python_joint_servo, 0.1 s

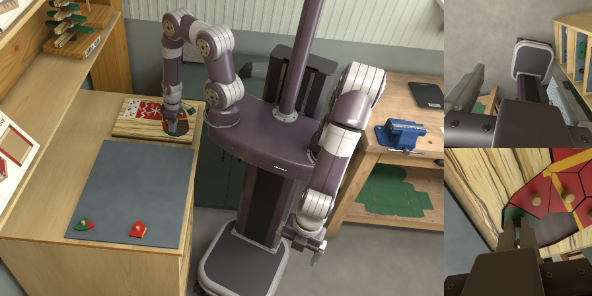R joints 107 20 61 97 5 2 -35, -18 -441 43, 0 -1 -100, -98 -22 0, 11. L joints 3 19 9 119 0 33 -3, 394 207 235, 0 0 -100, 0 -100 0, 94. Torso joints 872. Base. Camera 950 193 1127, -64 -27 -72, -45 89 7
right.servo_j([1.873, 0.349, 1.061, 1.695, 0.082, 0.028, -0.606])
right.gripper.move(0.011)
left.servo_j([0.057, 0.335, 0.165, 2.070, 0.000, 0.572, -0.057])
left.gripper.move(0.094)
torso.move(0.872)
base.move(0.000, 0.000, 0.000)

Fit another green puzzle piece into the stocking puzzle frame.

right.servo_j([1.871, 0.335, 1.049, 1.715, 0.070, 0.033, -0.592])
right.gripper.move(0.000)
left.servo_j([0.057, 0.333, 0.163, 2.070, 0.000, 0.577, -0.057])
torso.move(0.871)
